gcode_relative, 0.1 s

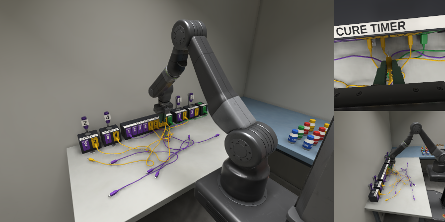R 647 -16 103, 20 0 -98, 0 -100 0, 11. Base. Camera -173 452 585, 78 -48 -40, -53 -85 -2

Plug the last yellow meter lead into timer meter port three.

G91 G1 X3.9 Y-6.7 Z-17.1 A0.0 B0.0 C0.0 S0.0
